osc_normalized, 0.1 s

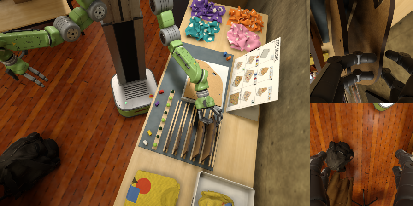R 268 -549 222, 0 0 -100, 54 84 0, 126, tips 18 -74 147, 18 74 147, -18 74 147, -18 -74 147. L 739 265 141, 85 0 -52, 20 92 33, 18, tips 18 50 138, 18 16 122, -18 15 123, -18 32 147. Base. Camera 943 -100 1028, -41 14 -90, 29 96 1

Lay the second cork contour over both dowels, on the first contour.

[0.000, 0.000, 0.000, 0.000, 0.000, 0.000, -1.00, 0.000, 0.000, 0.000, 0.000, 0.000, 0.000, 0.000, 0.000, 0.000, 0.000, 0.000, 0.000, 0.000, 0.000, 0.000, 0.000, 0.000, 0.000, 0.72, 0.000, 0.000, 0.000, 0.000, 0.000, 0.000, 0.000, 0.000, 0.000, 0.000, 0.000, 0.000, 0.000, 0.000, 0.000]
